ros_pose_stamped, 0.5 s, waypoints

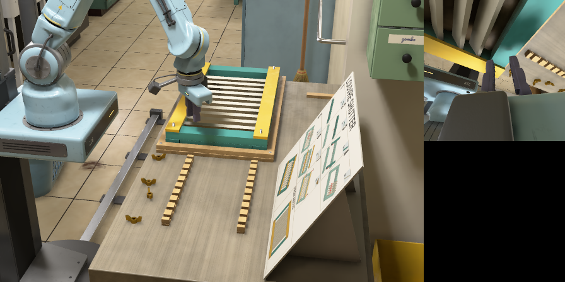R 470 -70 94, 1 6 -100, 64 -77 -4, 24. Base. Camera 752 -1459 773, -14 87 -47, 99 16 0
pose: {position: {x: 0.4700, y: -0.0696, z: 0.0939}, orientation: {x: -0.939, y: -0.342, z: -0.014, w: 0.026}}
gripper: {position: 0.0240}
base: {forward: 0.0000, left: 0.0000, turn_left: 0.000}

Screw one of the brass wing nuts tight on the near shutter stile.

pose: {position: {x: 0.4037, y: -0.1529, z: 0.0618}, orientation: {x: -0.986, y: -0.167, z: 0.001, w: 0.001}}
base: {forward: 0.0000, left: 0.0001, turn_left: 0.000}
